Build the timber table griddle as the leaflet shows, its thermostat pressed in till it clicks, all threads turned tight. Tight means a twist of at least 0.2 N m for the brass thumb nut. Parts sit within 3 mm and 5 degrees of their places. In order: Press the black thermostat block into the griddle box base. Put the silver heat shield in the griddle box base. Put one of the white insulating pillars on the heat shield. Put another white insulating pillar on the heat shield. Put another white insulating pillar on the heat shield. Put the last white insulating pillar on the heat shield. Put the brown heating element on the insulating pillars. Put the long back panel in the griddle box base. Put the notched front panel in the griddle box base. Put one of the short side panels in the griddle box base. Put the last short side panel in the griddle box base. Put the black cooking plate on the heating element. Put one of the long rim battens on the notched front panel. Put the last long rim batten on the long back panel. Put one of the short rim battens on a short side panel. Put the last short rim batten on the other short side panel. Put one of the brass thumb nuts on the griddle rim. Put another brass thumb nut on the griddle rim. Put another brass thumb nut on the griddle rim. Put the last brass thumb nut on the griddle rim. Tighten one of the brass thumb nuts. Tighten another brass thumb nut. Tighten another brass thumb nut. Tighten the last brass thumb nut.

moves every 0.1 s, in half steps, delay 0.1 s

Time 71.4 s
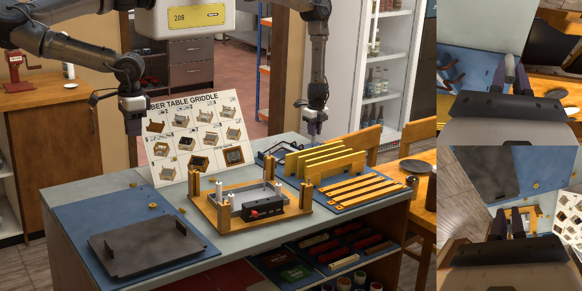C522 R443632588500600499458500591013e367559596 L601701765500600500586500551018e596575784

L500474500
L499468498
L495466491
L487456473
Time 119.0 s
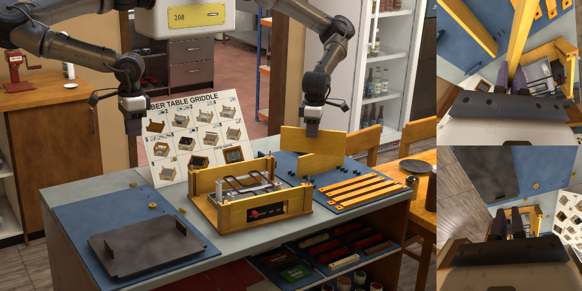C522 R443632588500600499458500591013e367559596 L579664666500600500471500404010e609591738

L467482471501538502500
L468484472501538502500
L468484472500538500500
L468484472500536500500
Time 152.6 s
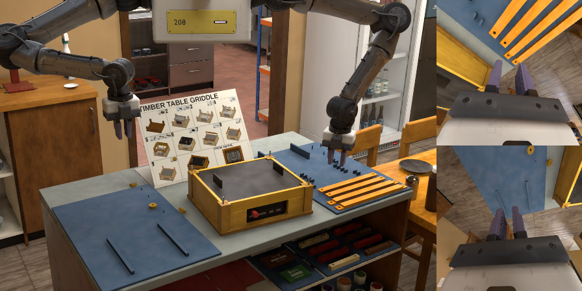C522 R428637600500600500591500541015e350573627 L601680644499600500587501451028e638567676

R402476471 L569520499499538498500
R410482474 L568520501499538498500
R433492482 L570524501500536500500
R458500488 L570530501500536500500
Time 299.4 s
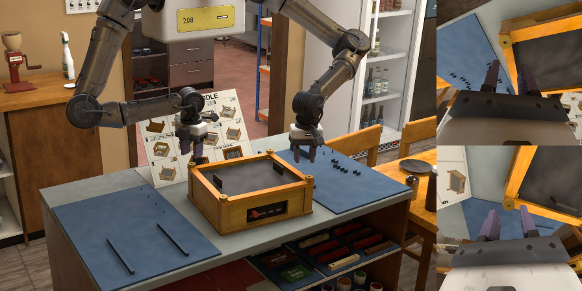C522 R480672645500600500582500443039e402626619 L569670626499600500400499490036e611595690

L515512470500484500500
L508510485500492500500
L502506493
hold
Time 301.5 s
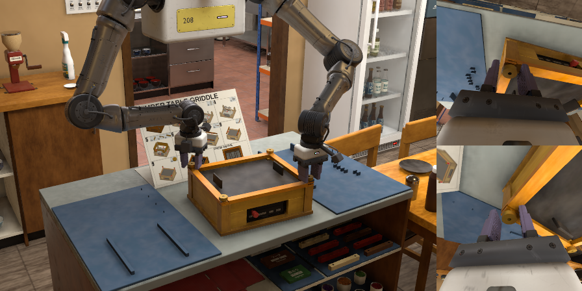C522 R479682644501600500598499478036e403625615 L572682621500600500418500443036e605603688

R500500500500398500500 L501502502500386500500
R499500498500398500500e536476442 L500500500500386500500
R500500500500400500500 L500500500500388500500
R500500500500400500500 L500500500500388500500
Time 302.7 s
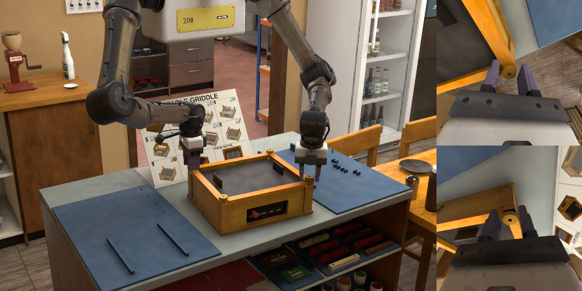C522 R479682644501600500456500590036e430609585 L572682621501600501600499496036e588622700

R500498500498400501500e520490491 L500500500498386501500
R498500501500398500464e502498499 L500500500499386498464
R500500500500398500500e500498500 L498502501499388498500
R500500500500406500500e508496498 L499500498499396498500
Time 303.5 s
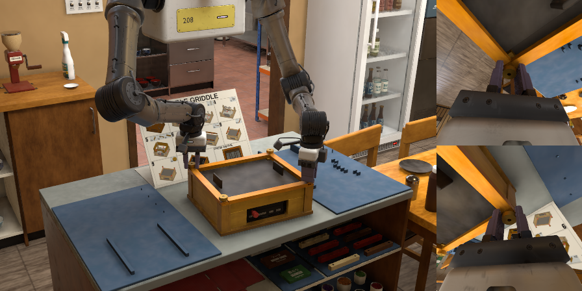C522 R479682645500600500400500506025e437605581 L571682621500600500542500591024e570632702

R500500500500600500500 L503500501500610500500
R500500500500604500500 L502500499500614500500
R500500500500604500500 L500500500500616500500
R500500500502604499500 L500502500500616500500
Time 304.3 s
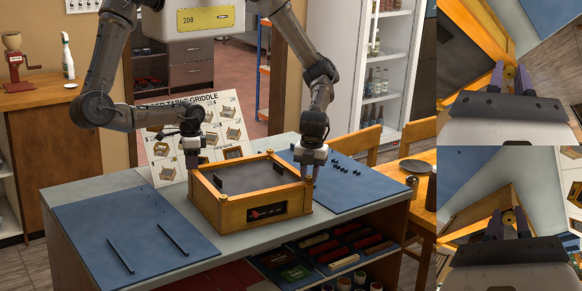C522 R479682645500600500496500600025e414618599 L572682621500600500589500453024e590620699

R499500498502602499500 L498502501500612500500
R499500498500604500500e468520550 L498502501500614500500
R499500498500602500500 L498502501502614499500
R499502496500602500500 L498502501502614499500
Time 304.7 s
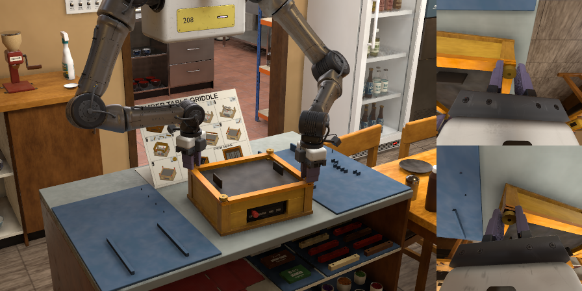C522 R479682645500600500566500575025e406623610 L572682621501600500526500403024e597614695

R499502496500602500500 L496502501503612501500
R499502496500602500500e478516562 L496502501503612501500
R499502496498604501500 L499502503502614499500
R497502497498604501500e484514566 L499502503500614500500
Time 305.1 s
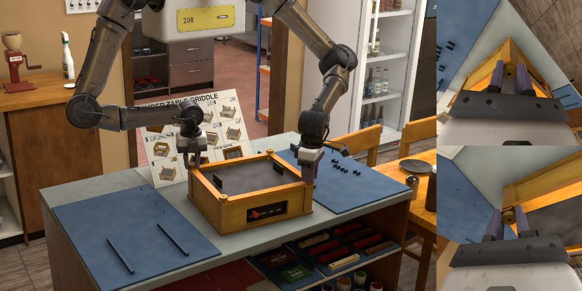C522 R479682645500600501600500510025e401627623 L572682621501600500446500416023e602608691

R497502497500602500500 L499502503502612499500
R497502499500602500500 L499502503502614499500
R497502499500602500500e495512582 L499504503502614499500
R497502499501596502513 L499504503502606499513
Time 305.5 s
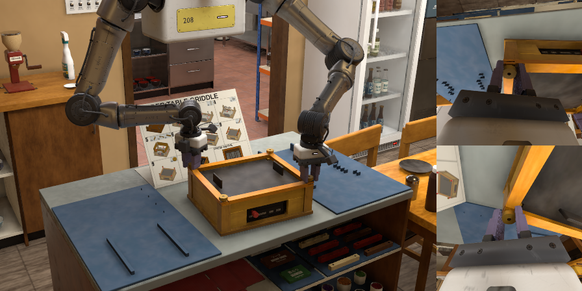C522 R479682645501600500579500439024e398630639 L572682621500600500401500483023e606601687

R497502499501560502500 L499504503502566499500
hold
R499502498500500500500
hold
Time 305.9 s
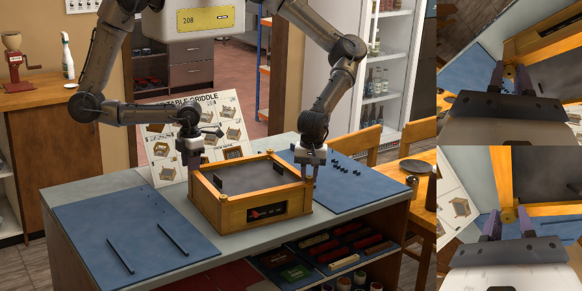C522 R479683644500600500552500415037e397631650 L572682621500600500403500523025e607598684

L500500500500498500500
hold
hold
hold
hold
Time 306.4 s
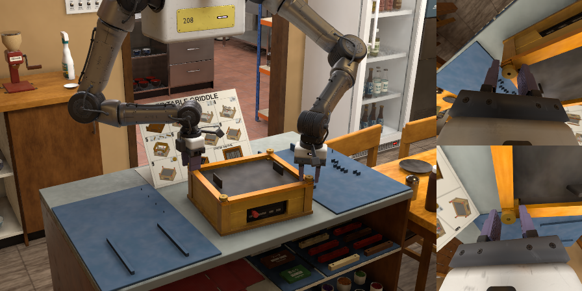C522 R479683644500600501553500415037e398631650 L572682621501600500402500522036e607598684

R500500500500460500500e498496461 L499500498500454500500
R501500502500422500500 L499500498500406500500
R499500498498406501500 L499500498500388500500
R500500500500406500500e506488422 L501500502500386500500
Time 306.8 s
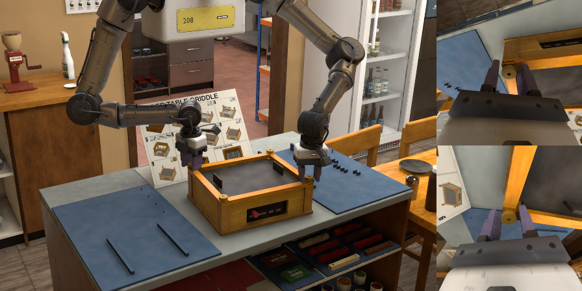C522 R479683644500600500585500447037e398630639 L571682621500600500405500469036e605602687

R500500500500406500500 L501502502499386498500
R499500498500406500500 L499500498499386498500
R498500501502406499500e516484432 L500500500499388498500
R500500500502406499500 L501500502500388500500
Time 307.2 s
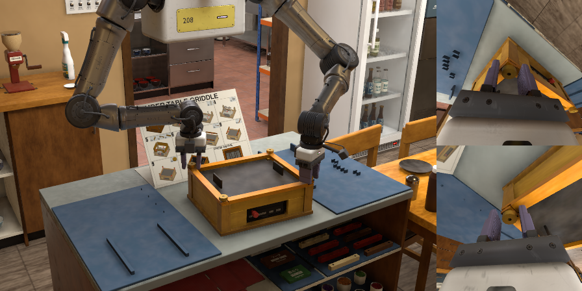C522 R479683645500600500600500504037e400628628 L571682621501600501450501414036e603606690

R500500500500406500500 L500500500498388501500
R500500500500408500500 L500500500499386498500
R501500502500408500500e528482443 L498502501499386498500
R499500498500406500500 L497502499500388500500
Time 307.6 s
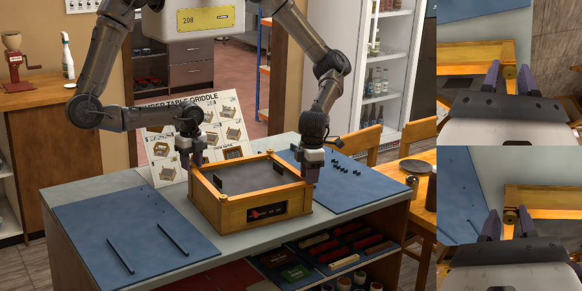C522 R479683645501600500574500567037e404625615 L572682621501600501530500405036e598613694

R499500498500406500500 L500500500500388500500
R500500500500406500500 L500500500500388500500
R501498502500406500500e537480450 L500500500499388498500
R502498499500406500500 L500500500499386498500
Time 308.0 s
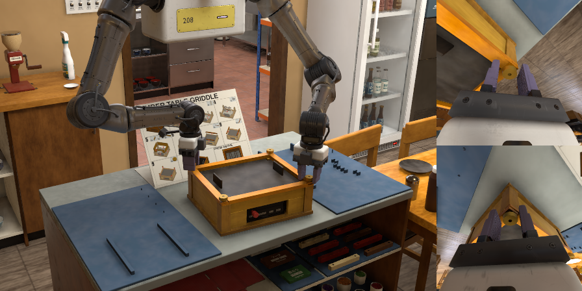C522 R479683645501600500514500599037e410620604 L571682621500600501590500457036e591619698

R502500499500408500500 L500500500499386498500e463526514
R500500500500406500500 L500502500498386501500
R501500502500406500500 L500502500500388500500
R500500500500406500500e550474459 L500500500500388500500
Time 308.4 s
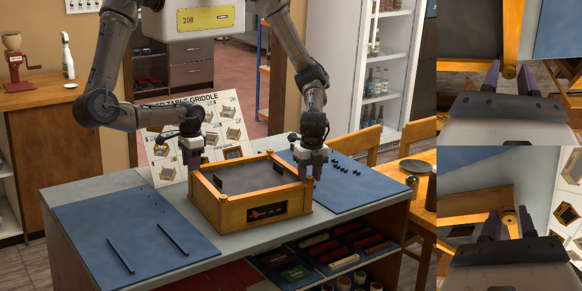C522 R479683644501600500448500585037e418616594 L572682621500600500592500539036e583625701

R500500500500408500500 L500500500499388498500
R502500499500406500464 L500500500499388498464
R500500500500406500500 L498500501499386498500
R500500500500412500500e559468468 L500500500500394500500
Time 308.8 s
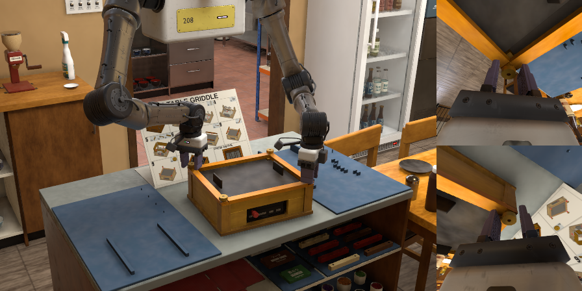C522 R479683645501600500405501532037e428610586 L572682621500600500534500594036e571631702

R500498500500446500500 L500500500500434500500
R500498500500488500500 L500500500499484498500
R498500501500540500500 L498500501500542500500
R498500501501580502500 L498500501500588500500
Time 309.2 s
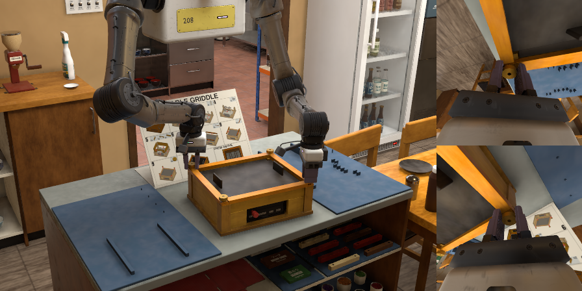C522 R479683644501600500400501505024e436606582 L572682621500600500499500600025e562634702

R498500501501600502500 L498500501500612500500e570474501
R500500500500604500500 L499500503502616499500
R500500500500606500500e446530541 L499500503503616501500
R500500500500604500500 L499500503503616501500
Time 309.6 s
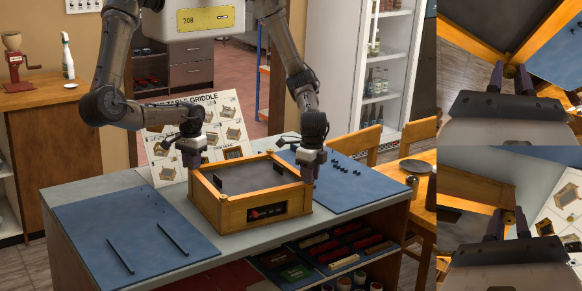C522 R479683645500600500428500569023e424612589 L572682621501600500570500571025e575630702

R500500500500604500500 L499500503502616499500
R500500500502604499500 L499500503502614499500
R500500500502602499500e462522546 L499500503502614499500
R501500497502602499500 L499500503502614499500
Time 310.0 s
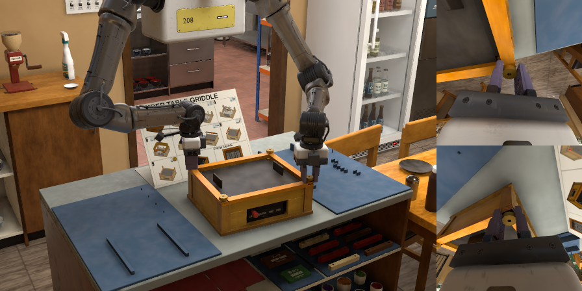C522 R479683645500600500497500600023e413618599 L572682621501600500600499496024e586624700

R501500497502604499500 L499500503502614499500
R501500497500604500500 L501500502503616501500
R501500497500604500500e471518553 L501500502503614501500
R499500496502604499500 L501500502500614500500
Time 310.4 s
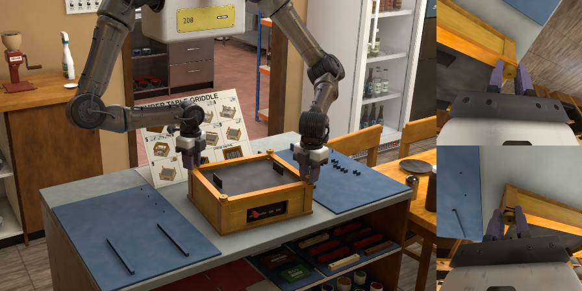C522 R479683645500600500566500575023e406623611 L572682621500600500564500423024e594617697

R499500496502604499500 L501502502500614500500
R499500496500604500500e478516562 L499502503500614500500
R499500496500602500500 L498500501502614499500
R498500494500604500500 L498500501502614499500
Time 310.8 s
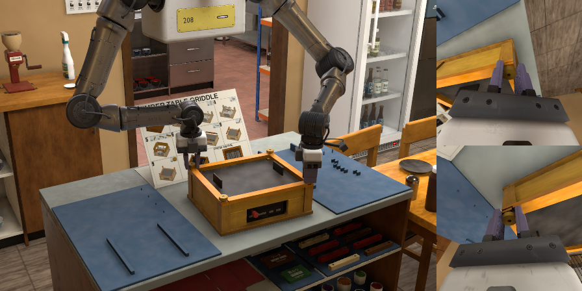C522 R479683645500600500600500509023e401627623 L572682621500600500486500401023e600611693

R498500494500604500500e485514572 L499502503502614499500
R496500495500602500500 L499502503502614499500
R496500495501604502500 L499502503502614499500
R496500495501604502500e500508584 L499502503502614499500
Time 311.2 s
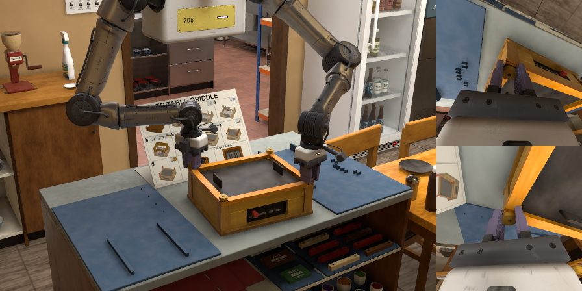C522 R480683645501600501578500438023e398630639 L572683621500600499417500444023e604605689

R496500495500604500500e507506605 L499502503502612499500
R497500497501596502513e523504644 L499502504502606499513
R494500496499560503500e526500620 L499502504502566499500
R493500498499520503500e515498560
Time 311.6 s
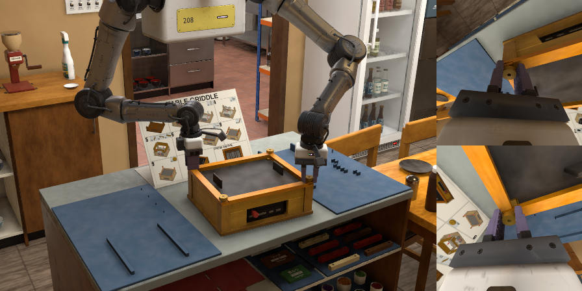C522 R480683645501600501518500402023e400631663 L572683621500600499401500517023e607599684

hold
R501500502
hold
L501498497500498500500
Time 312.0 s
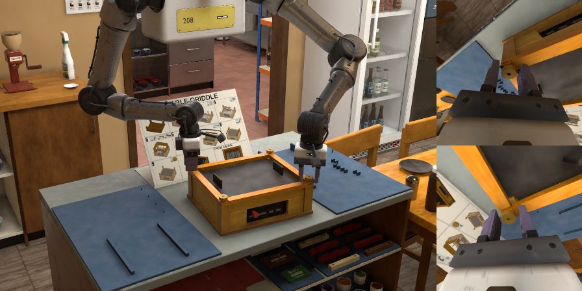C522 R479683645500600500516500401036e401631670 L572683621500600500402500521036e607598684

hold
hold
L500500500
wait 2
R500500500500458500500 L500500500500454500500
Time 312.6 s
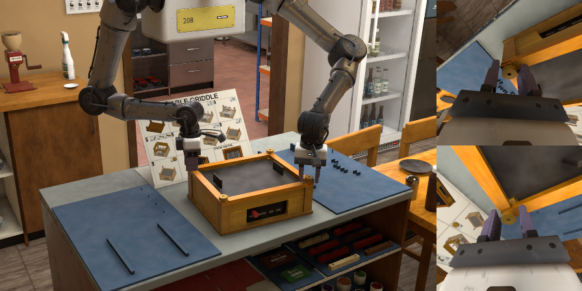C522 R479683645500600500516500401036e402631670 L572683621500600500402500520036e607598684

R502500499500414500500 L500500500500408500500
R499500496500396500500e478500400 L500500500500388500500
R500500500502396499500 L500500500499388498500
R500500500502396499500 L500500500499386498500
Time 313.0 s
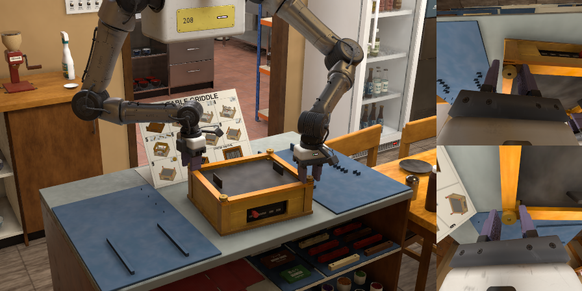C522 R479683645500600500568500427036e399632658 L572683621500600500409500458036e606602687

R500500500500396500500e496490409 L498500501500386500500
R499500498500398500500 L500500500500388500500
R499500498500398500500 L500502500500388500500
R501500502502396499500 L500502500499386498500
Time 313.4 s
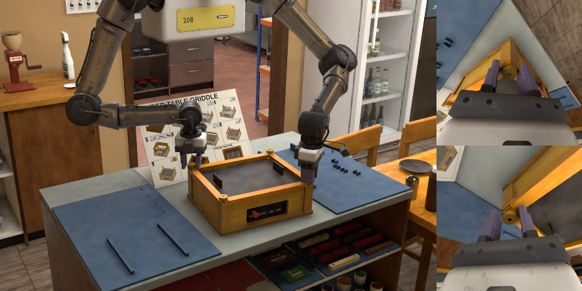C522 R479683644500600500600500494036e398630639 L572683621500600500470500405036e602608691

R501498502502396499500e515486422 L500500500499386498500
R499498498500398500500 L500500500500388500500
R501500497500398500500 L500500500500388500500
R501500502500396500500e525480433 L501500502499386498500
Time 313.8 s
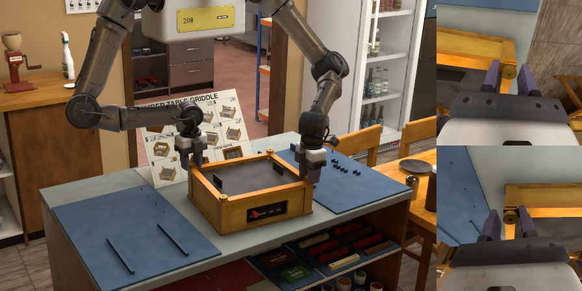C522 R479683644500600500570500571036e402626620 L572683621500600501559500419036e595616696

R501500502500396500500 L498500501499388498500
R499500498500398500500 L499500498498388501500
R500500500500398500500 L500502500498386501500
R500500500500398500500 L500502500500386500500
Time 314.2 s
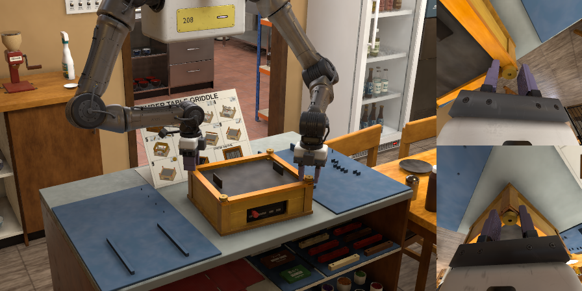C522 R479683644500600500511500599036e406623610 L572683621500600500598500479036e589621699

R500500500500396500500e540476443 L498500501500388500500e459528509
R502500499500396500500 L500500500499388498500
R502498499500396500500 L502500499499388498500
R501500502500396500500 L500500500500386500500
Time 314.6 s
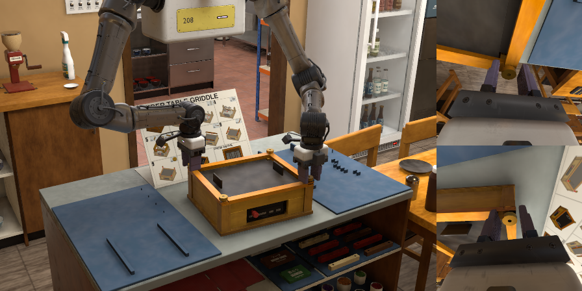C522 R479683644501600500439501579036e414618598 L572683621500600500582500558036e580627702

R500500500500398500464 L498500501500386500464
R502500499500398500500e557468454 L500500500499388498500
R500500500500404500500 L500500500499396498500
R500500500500438500500 L500500500500432500500
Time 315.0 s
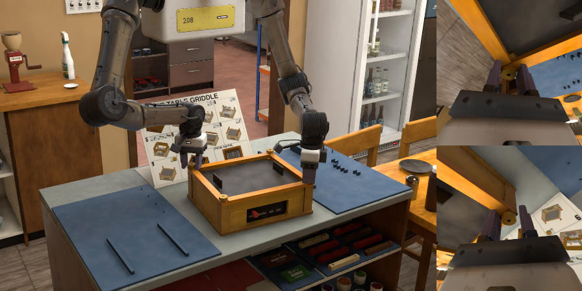C522 R479683644501600500400501508034e427610587 L572683621500600500504500600025e564634702

R500500500501484502500 L501500502500482500500
R499500503501540502500 L501500502500542500500e532490502
R499500503500582500500 L501500502500590500500
R499500503500600500500 L501500502500610500500
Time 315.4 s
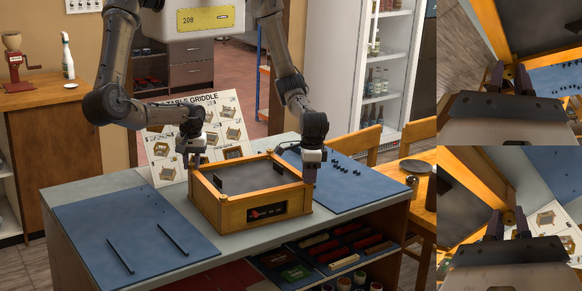C522 R479683644501600500402500518024e427611587 L572683621500600500514500599023e565634702

R499500503502606499500 L501500502500616500500
R501500502502606499500 L501500502500616500500
R501500502500606500500e460526546 L501500502502616499500
R501500502501606502500 L501500502502614499500
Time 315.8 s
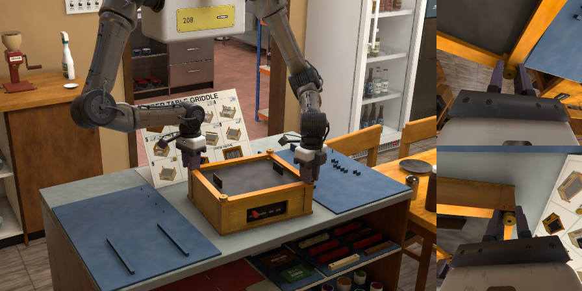C522 R479683644501600500440500580024e416617597 L572683621500600500583500556023e578628702

R502500499502606499500 L501500502500614500500
R502500499502606499500 L501500502500614500500
R502500499500604500500 L501500502502614499500
R501500497500604500500e471518553 L499500503502614499500
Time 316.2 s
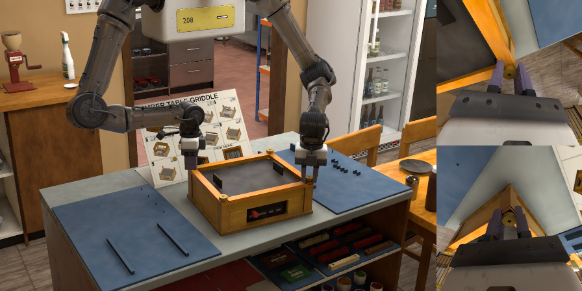C522 R479683645500600500513500599024e408622607 L572683621500600500597500477023e588622700

R501500497500604500500 L499500503502614499500
R501500496500604500500 L499500503502614499500
R501500496500604500500 L499500503502614499500
R501500496500604500500e481516565 L499502503502614499500
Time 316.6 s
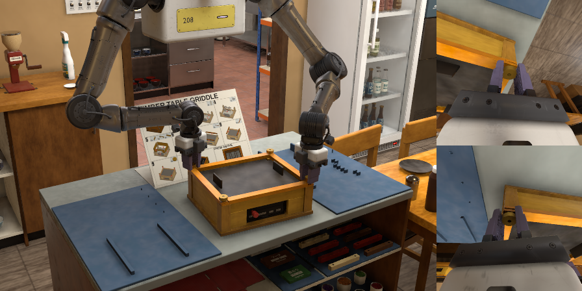C522 R479683645500600501578500563024e402626620 L572683621500600500548500412023e595615696

R500500494498604501500 L499502503502614499500
R499500496498604501500 L499502503502614499500
R498500494498604501500e489510575 L499502503502612499500
R496500495498604501500 L499502503502614499500
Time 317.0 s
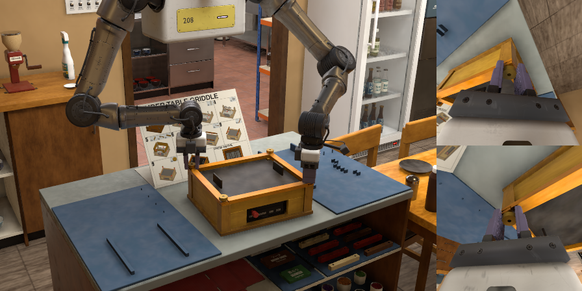C522 R480683645500600501598500482024e398630639 L572683621500600500458500409023e602608691

R496500495500604500500 L499502503502614499500
R496500495500604500500e503508587 L499502503502614499500
R496500495499604503500 L499502503502614499500
R494500496499604503500e517502591 L499502503502614499500
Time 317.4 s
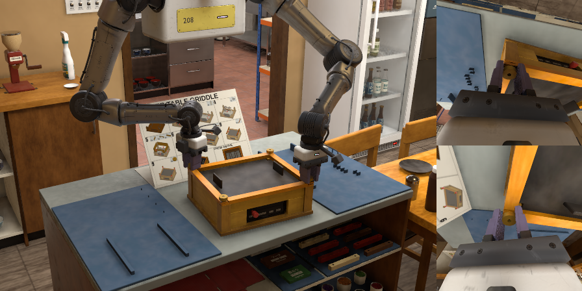C522 R480683645501600501566500425024e398631653 L572683621500600500408500460023e605603687

R494502496501598502513 L499502503502606499513
R494502496501560502500 L499502503502566499500
hold
hold
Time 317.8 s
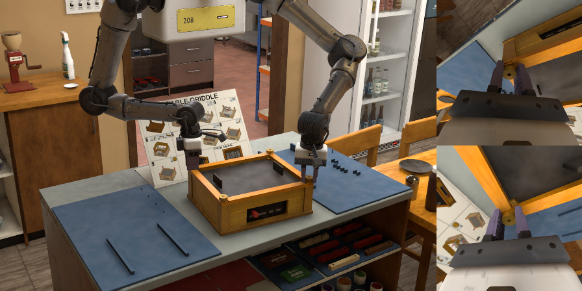C522 R480683645501600501517501401024e402631670 L572683621500600500402500519023e607598683

L500500500500498500500
R499500498
hold
hold
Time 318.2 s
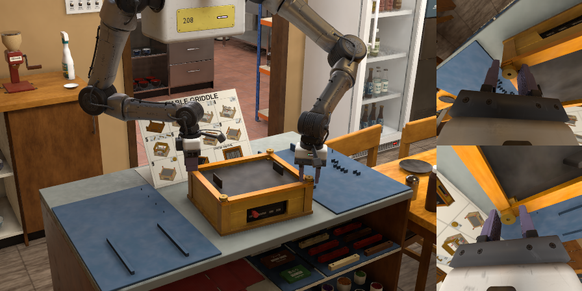C522 R479683644500600501517501401037e402631670 L572683621500600500402500519036e607598684

hold
hold
R501500502500460500500e487500458 L500500500499454498500
R501500502499422498500 L500500500499406498500
R499500496500406500500 L497502499500388500500
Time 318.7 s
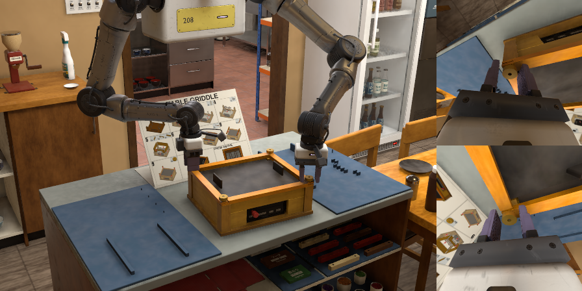C522 R479683645500600500536500407037e401631667 L572683621501600500400501496036e607599684

R500500500500406500500e486500410 L498500501500388500500
R500500500500406500500 L503500501500388500500
R498500501500406500500 L500500500500386500500
R501500502502406499500 L500502500499386498500
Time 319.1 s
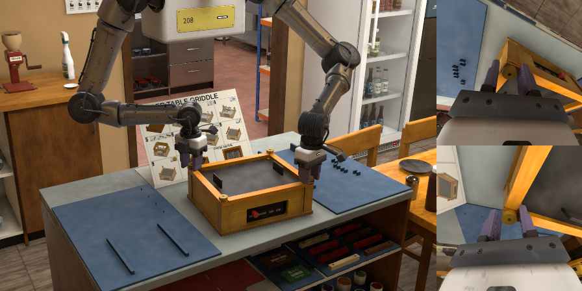C522 R479683644500600500587500451037e398631649 L572683621500600500435500424036e604605689

R502500499502406499500e506488420 L500500500499386498500
R499500498500406500500 L500500500500386500500
R499500498500406500500 L500500500500388500500
R501500502500406500500e516486432 L498502501499388498500
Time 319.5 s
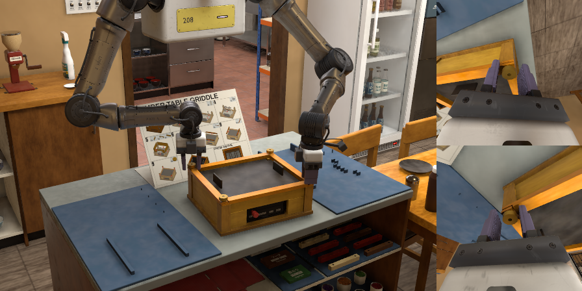C522 R479683644500600500598500518037e398629633 L572683621500600501513500401036e599611693

R500500500500406500500 L500500500499388498500e476526516
R502498499500408500500 L500500500500386500500
R502498499502408499500 L500500500498386501500
R501500502502406499500 L498502501499388498500
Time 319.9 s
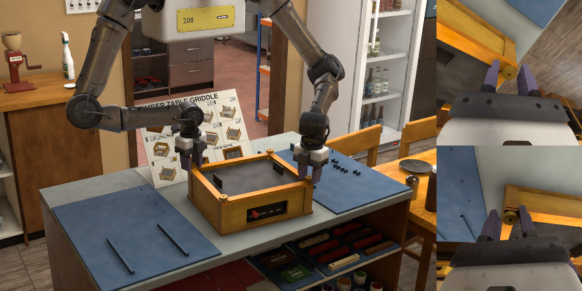C522 R479683645500600500558500582037e403625616 L572683621500600500587500451036e592619698

R500500500500406500500e528482443 L500500500499388498500
R500500500498406501500 L500500500500386500500
R502500499500406500500 L500500500500386500500
R500500500500406500500 L500500500500388500500
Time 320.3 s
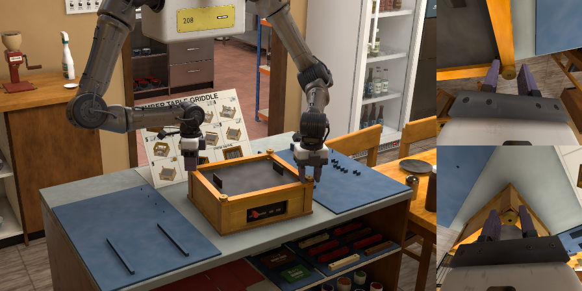C522 R479683645500600500500500600037e408622608 L572683621500600501598500522036e585624700

R499500498500406500500 L500500500499388498500
R500500500500408500500e539476452 L500500500499388498500
R500500500500408500464 L498500501499388498464
R500500500500406500500 L499500498499388498500e444522501
